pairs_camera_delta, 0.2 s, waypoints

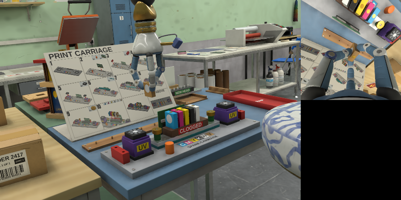R 1 -44 845, 9 97 24, -81 21 -55, 22, tips 0 -5 145, 23 12 146, -22 12 146. Base. Camera 304, -8 -97 -24

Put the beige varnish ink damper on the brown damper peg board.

position x=-54 y=+10 z=-16 rotation rx=+0.2 ry=-0.1 rz=+0.5 grip=-15 thumb thumb_x=+0 thumb_y=+17 thumb_z=-11 index index_x=-30 index_y=-14 index_z=-18 middle middle_x=+30 middle_y=-14 middle_z=-18 | base forward=+0 left=+0 turn_left=+0.0
